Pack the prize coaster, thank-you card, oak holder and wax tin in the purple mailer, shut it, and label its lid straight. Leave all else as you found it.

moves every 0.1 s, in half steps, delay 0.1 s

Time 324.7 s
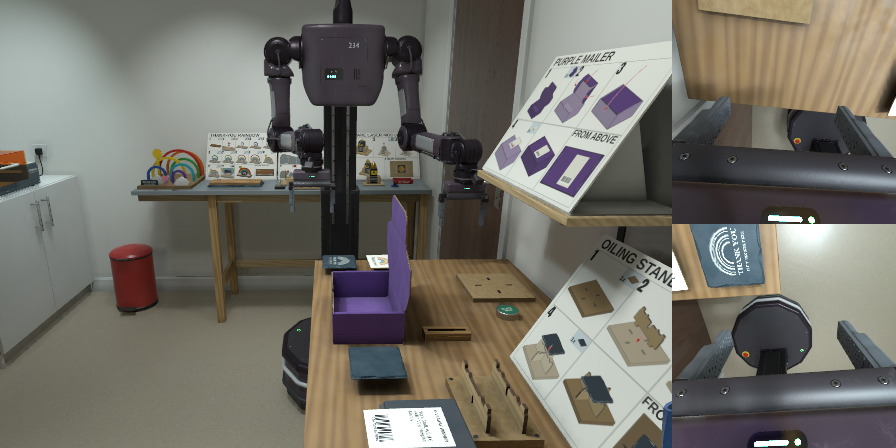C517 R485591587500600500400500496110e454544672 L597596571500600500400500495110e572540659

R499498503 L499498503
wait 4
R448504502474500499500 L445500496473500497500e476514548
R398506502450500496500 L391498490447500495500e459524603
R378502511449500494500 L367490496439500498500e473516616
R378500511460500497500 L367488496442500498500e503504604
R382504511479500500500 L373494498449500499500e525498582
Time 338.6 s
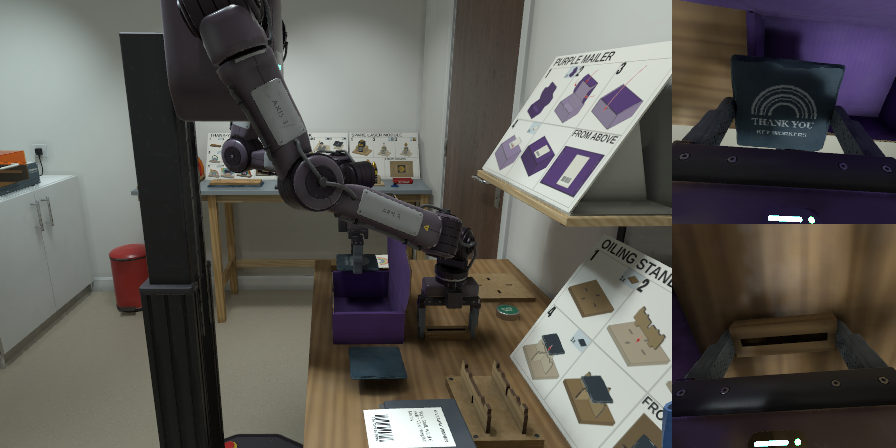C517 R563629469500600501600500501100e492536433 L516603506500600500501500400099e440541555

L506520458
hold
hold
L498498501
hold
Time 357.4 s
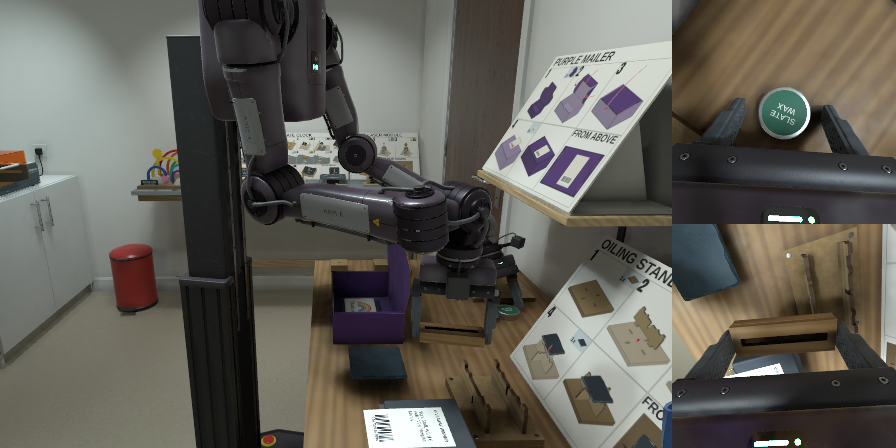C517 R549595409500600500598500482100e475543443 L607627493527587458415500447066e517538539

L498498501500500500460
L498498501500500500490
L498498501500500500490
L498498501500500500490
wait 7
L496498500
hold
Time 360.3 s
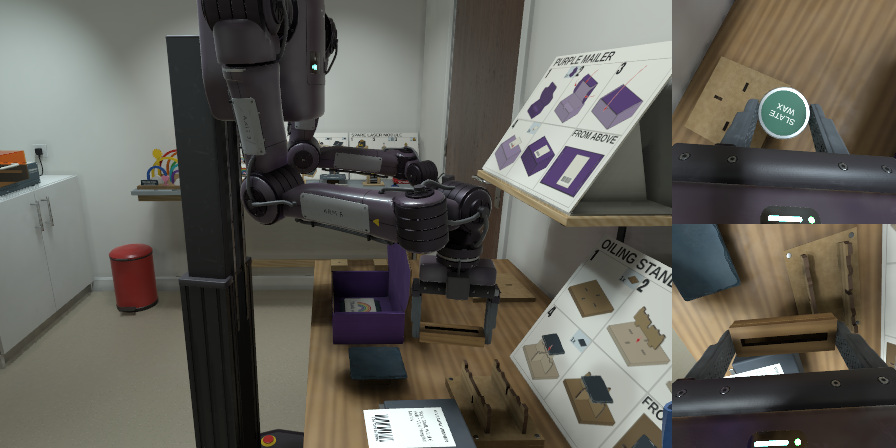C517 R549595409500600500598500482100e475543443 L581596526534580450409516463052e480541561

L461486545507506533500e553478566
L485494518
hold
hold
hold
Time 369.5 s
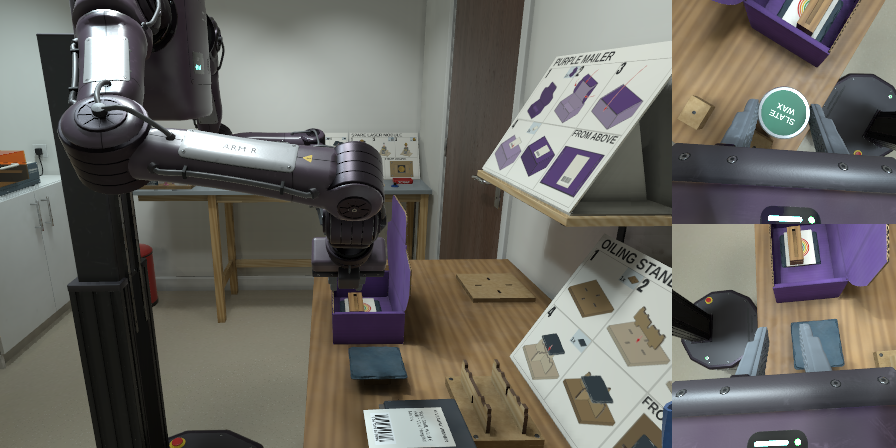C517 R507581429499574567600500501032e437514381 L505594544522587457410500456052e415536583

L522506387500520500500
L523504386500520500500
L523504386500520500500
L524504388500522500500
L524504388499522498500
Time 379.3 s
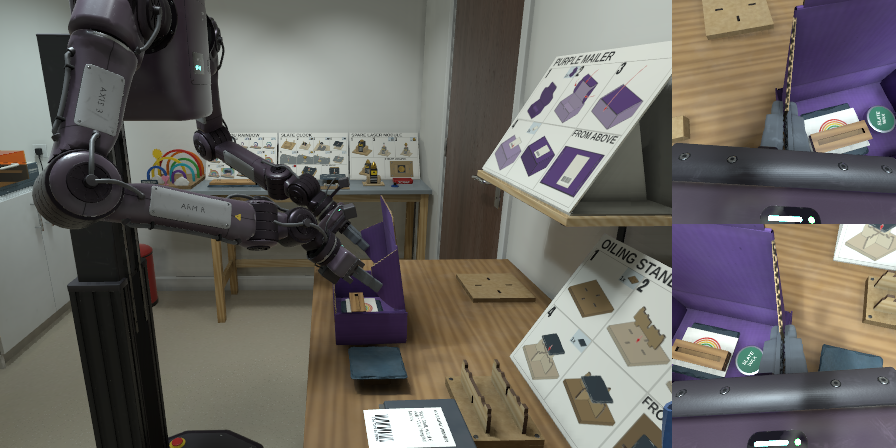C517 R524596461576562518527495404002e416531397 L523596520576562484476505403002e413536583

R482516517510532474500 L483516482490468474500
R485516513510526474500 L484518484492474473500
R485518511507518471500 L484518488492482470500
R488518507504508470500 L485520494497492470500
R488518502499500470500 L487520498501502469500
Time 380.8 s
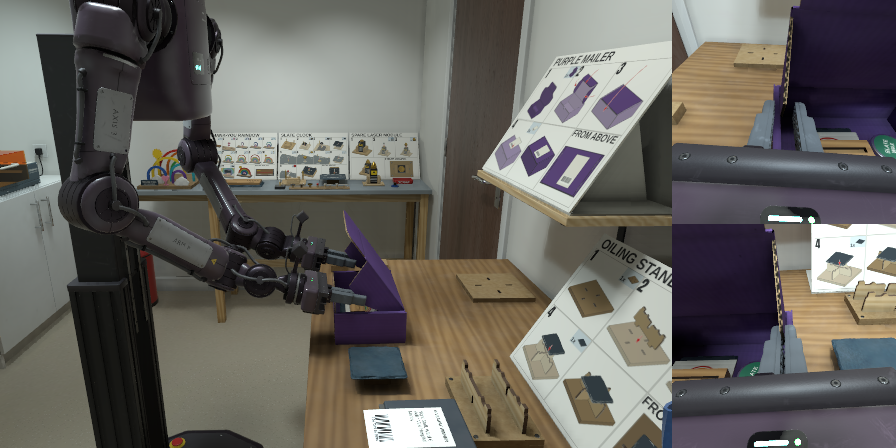C517 R518605464598522505506497400002e410541420 L511603517597523497495504400019e404541564

L461466554527524531500
L502458572536534539519
L531448556537540541500
L551438533534544540520e571428614
L552436515529542536500e584432588
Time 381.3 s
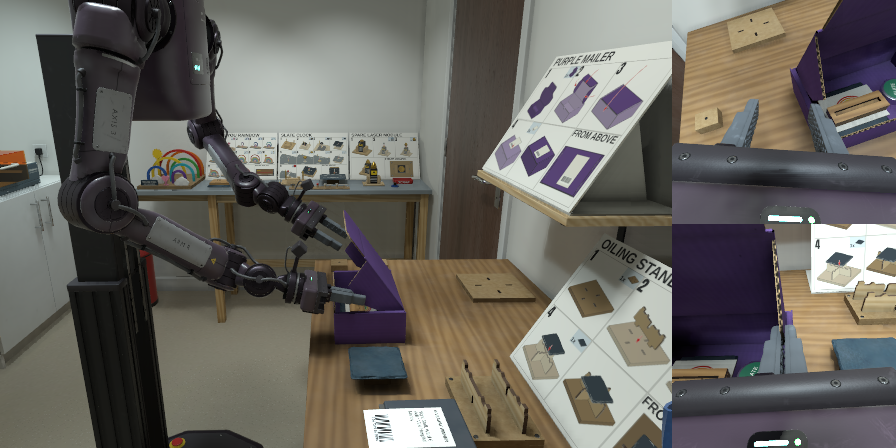C517 R518605464598521505505497400002e410541420 L511593530582554482465524410058e406529593

L542442502523536528500e574448555
L534446495518534524500
L532446491518534524503
L533444481516538525500e595492490
L535444469515540526500e616494474
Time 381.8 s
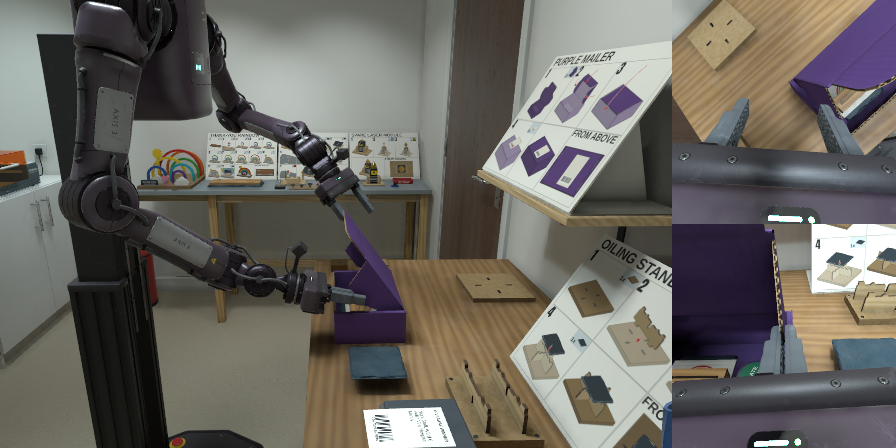C517 R518605464598521505506497400002e410541420 L521578529557577471430528434072e426517606

L534444463515542526500e625496453
L521454435513552532500e637496425
L506468400512564537500e652486394
L490490375508562535500e639466392
L476512371501550527500e609452409
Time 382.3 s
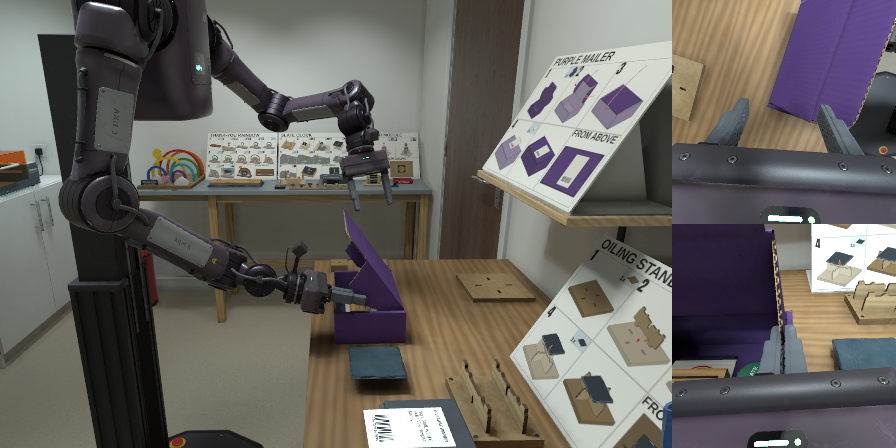C517 R518605464598522505505497400002e410541420 L526568507512592463401507485072e466513584

L465524414500530516500e561462450
L461526467e518482492
L461534496498502505500e500494509
L464544502499500510500e497502499
L473550501501498513500
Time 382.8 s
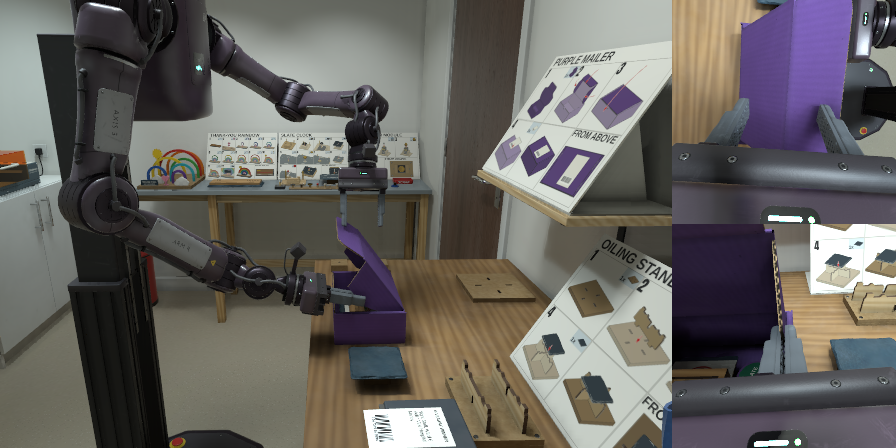C517 R518605463598520505505496400002e410541420 L518575496498593462400497499071e474508579

L480554497499498514500
L491554496499500514500
L499550498499500514500
L510542501500500512500
L517536502500500512500
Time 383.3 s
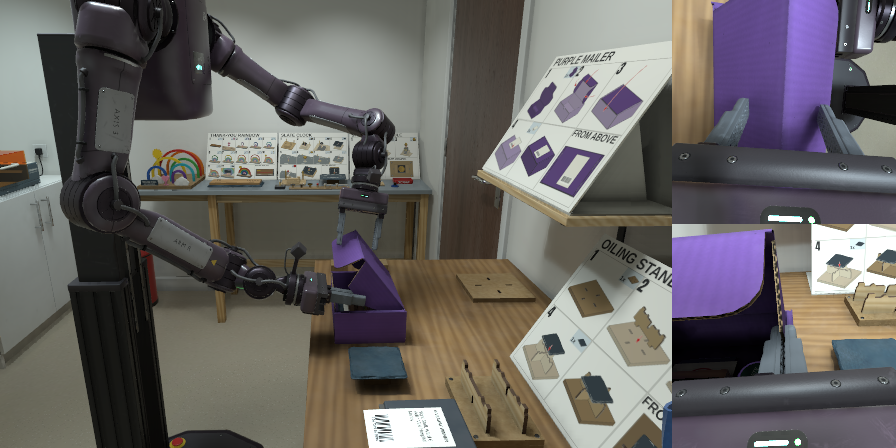C517 R518605464598520505506497400002e410541420 L516589496484591462402482499072e475510571

L522532502501498513500
L522528502502498515500
L516518500500500509500
hold
L498506501500498500500
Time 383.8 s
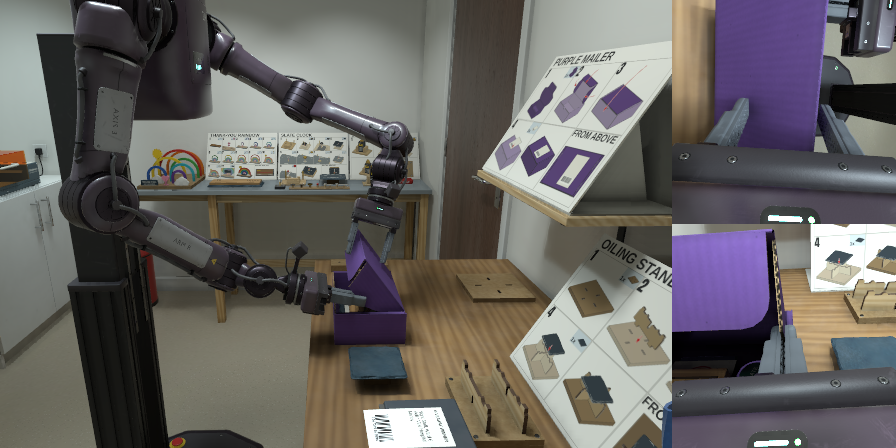C517 R518605463597522505506497400002e410541420 L521594495474589462404472500072e480507558

hold
hold
hold
R498496501501500497514
hold
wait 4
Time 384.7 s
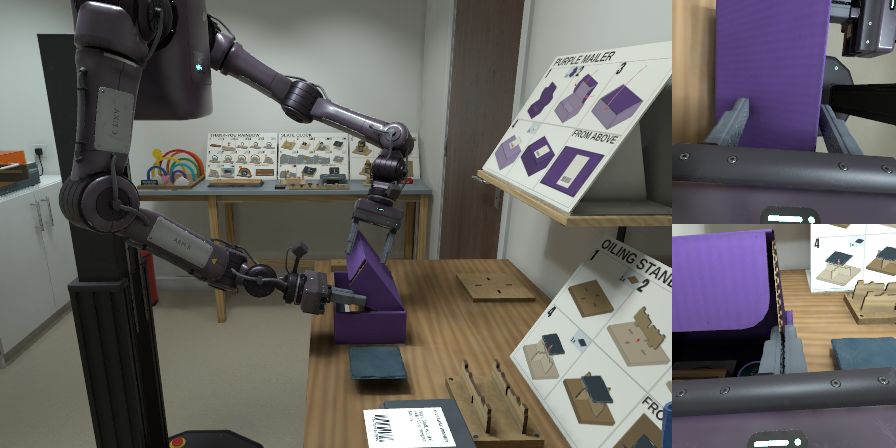C517 R518605463598522504505497400002e410541420 L521594496474589462404472499072e480507558

hold
hold
R487498498e501500490
R459492496
R437480485500500500518
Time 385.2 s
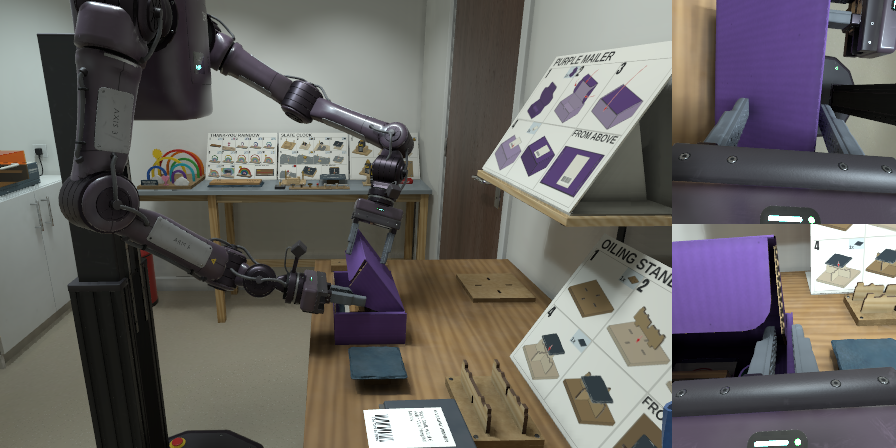C517 R518604464598521504505497400016e410541420 L521594496474589462404472499072e480507558

R444462453
R466450427500500500530 L494506501500500496500
R488450417 L487518501501500481500
R500452418 L479526500502500467500
R503448416 L477530499501500461500e436550570
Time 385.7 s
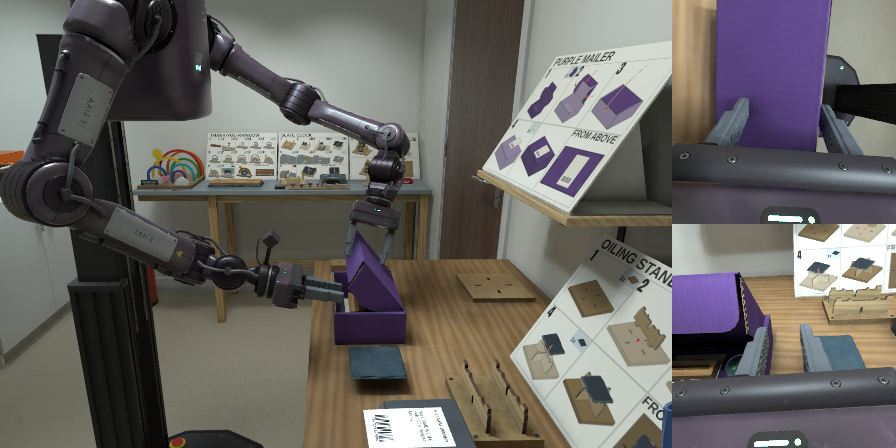C517 R506593447598521505505497400046e400530399 L519596496483591463402482499072e475512568

R501450412497500499500 L479532500498500460500
R496474411472494500500e514444430 L482532501500500463500
R493502410445488501500 L485528502500498468500
R493516410435484502500 L487524501500498472500
R491518411433484503500 L487522501500500475500
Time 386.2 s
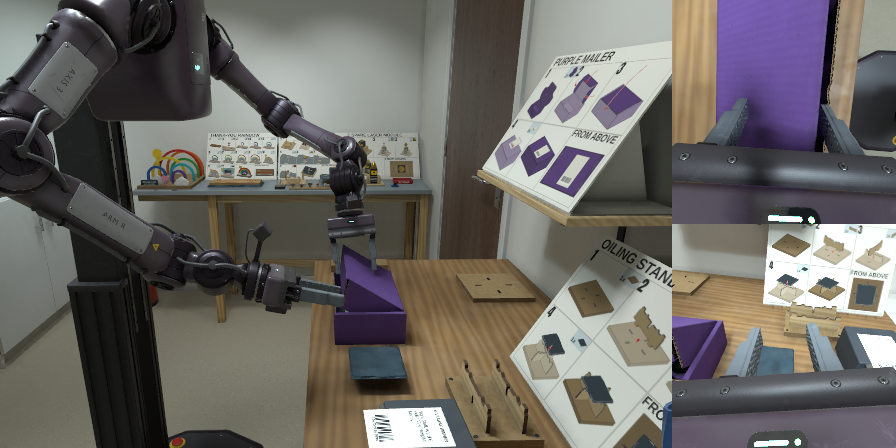C517 R505586422597524505512470405046e402515381 L515604495516591463402517499073e461520582

R490518412430482502500 L487518501499500478500
R490518412430482502500 L485512502500500484527
R490518412433480503500 L479508503500500512500
R490518412435480502500 L476506502499498539533
R491518411435478502500 L480506502498498542500
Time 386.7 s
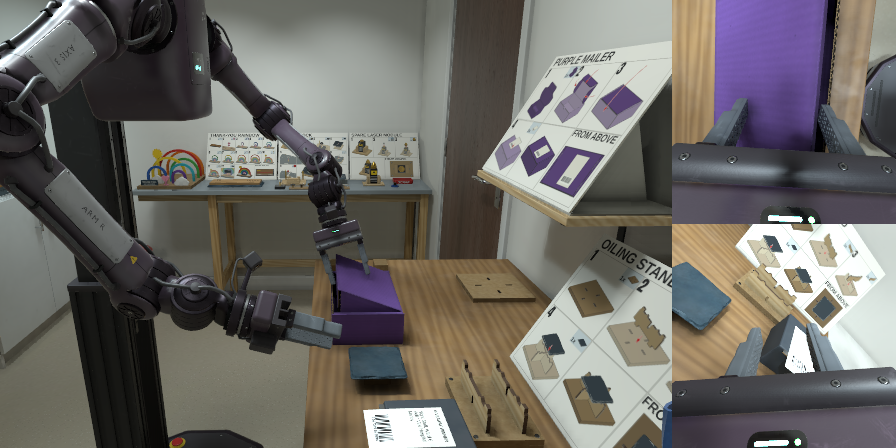C517 R502591400595531505527424441046e406506374 L512607495525589462404527500080e457521585

R497520412436478504500 L485510502500500532500
R510522428442480503500 L491510505500500525500
R522522444451484502500 L495510503498498522500
R516512471471490502500 L496512505500498516500
R505502493 L497514504500500509500
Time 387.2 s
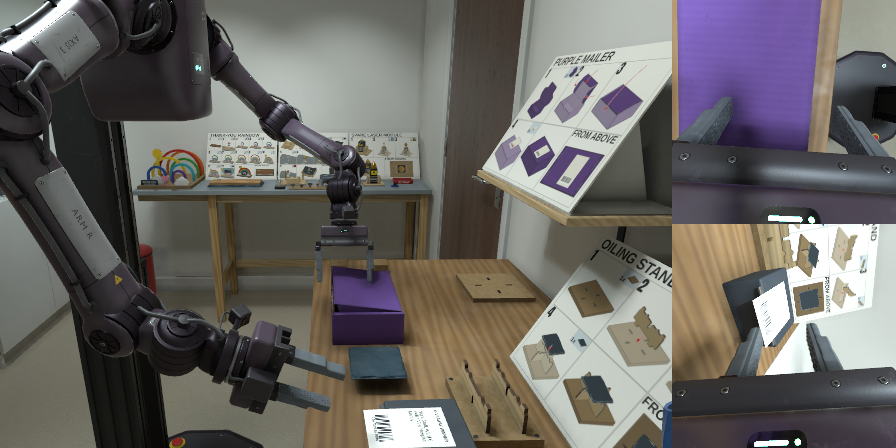C517 R504598378593537504537407497046e411503371 L509608495500593462400499499106e463521577

L497512504500500504500
R497498502 L497502504499498503488
L500480504
L506456506501500502460
L537448516501500497460
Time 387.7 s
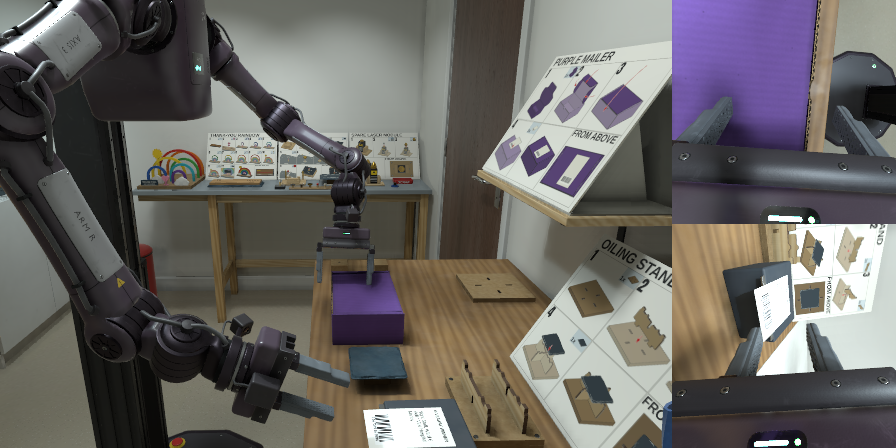C517 R504598377593537504537407501046e412503371 L508609496496593462400495499106e464521575

L563458531499500494460
L575468536499500494460
L570478532502500495460
L543488519501500497460
L513494507499500498460
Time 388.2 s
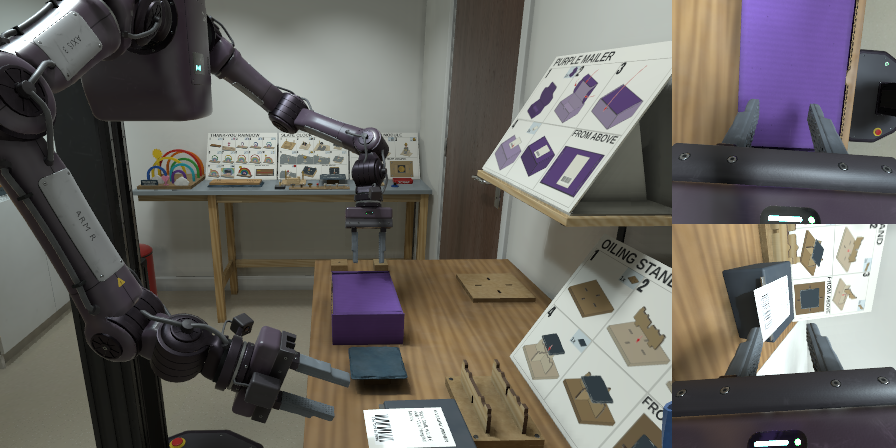C517 R505598377593537504537407501046e412503371 L526598502500593463400500499036e471514574

L497498502499500498471
hold
hold
hold
R501498502 L501500502
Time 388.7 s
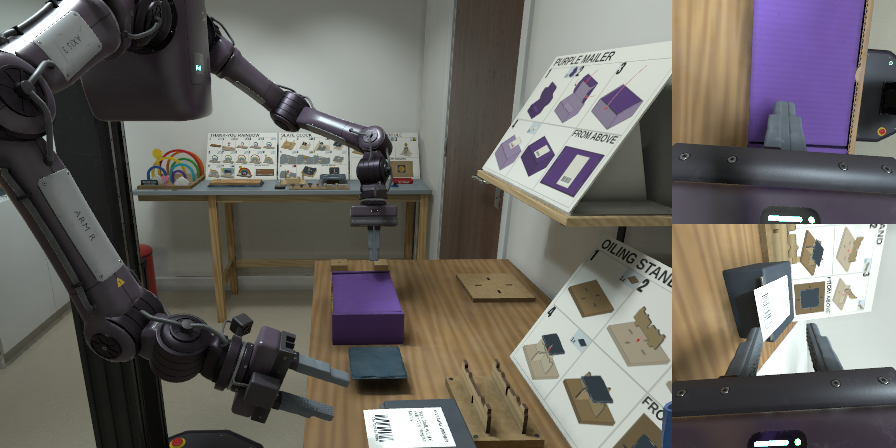C517 R504598377593537504537407501046e412503371 L526598503500593462400500499000e471514575

R502500503 L501502502
L499500503
hold
hold
R517524502
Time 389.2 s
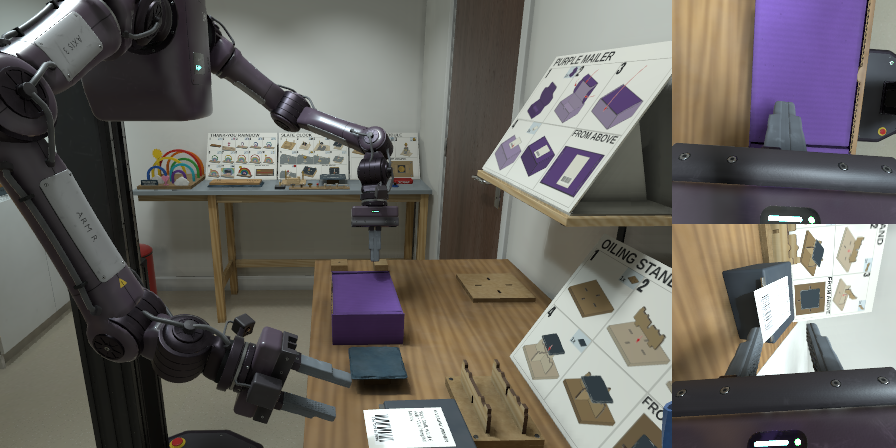C517 R505599377593537504537407501046e412503371 L527598503500593462400500499000e471514575

R539550504
R547544506
R544524505498500501500
R532512505
R520506503
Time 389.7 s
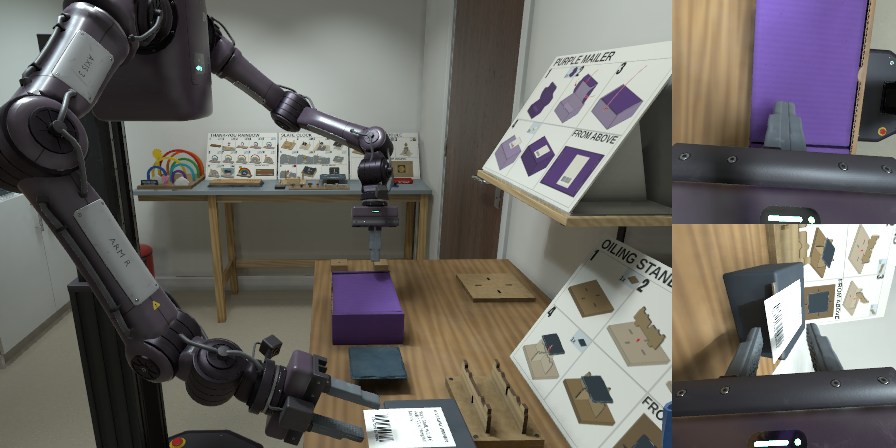C517 R516608377593537504537407502046e415514378 L527598503500593462400500499000e471514574

R507502501
R501498502
hold
R498498501500500500460
R498498501500500500460
R497496504500500500460
R497496504
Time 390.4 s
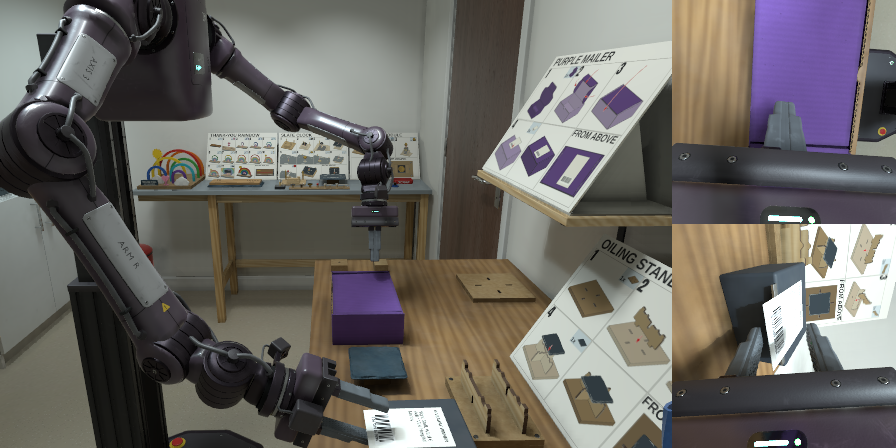C517 R518609377593538504538407502046e417516379 L527598503500593462400500499000e471514575

hold
hold
R498498501
hold
R498498501500500500464
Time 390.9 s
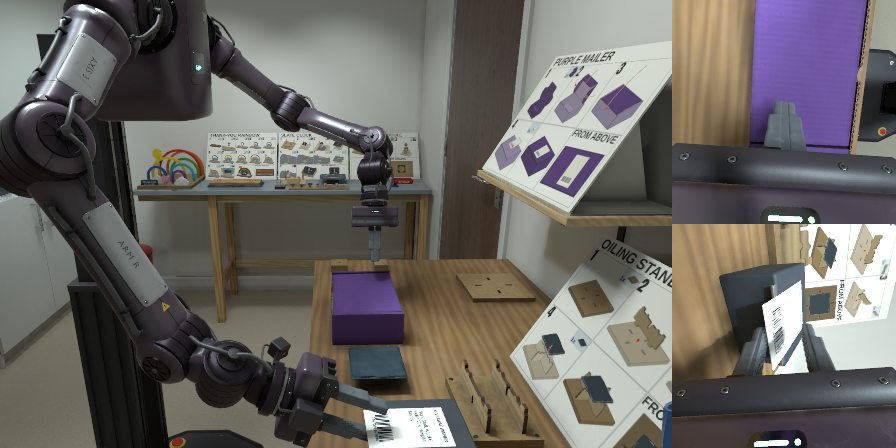C517 R518609377592538504538407502029e417515379 L527598503500593462400500499000e471514575

hold
hold
hold
hold
hold
